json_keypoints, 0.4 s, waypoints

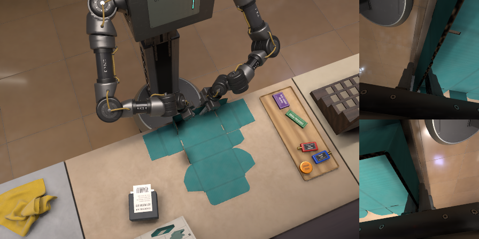R 388 -17 888, 2 43 -90, -100 1 -2, 3. L 390 30 889, 1 -43 -90, 100 -1 2, 25. Base. Camera 933 -322 2251, -36 16 -92, 39 92 1
{"right": {"points": [385.5, -68.2, 996.2, 399.6, -17.2, 887.9, 376.9, -17.0, 887.5]}, "left": {"points": [388.5, 81.7, 997.5, 412.4, 29.9, 889.5, 367.7, 30.5, 888.6]}, "base": [0.0, 0.0, 0.000]}

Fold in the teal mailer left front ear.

{"right": {"points": [386.8, -68.5, 995.9, 398.6, -17.2, 887.6, 378.6, -17.1, 887.3]}, "left": {"points": [385.1, 113.1, 1052.7, 416.8, 61.6, 944.8, 356.1, 62.3, 943.7]}}
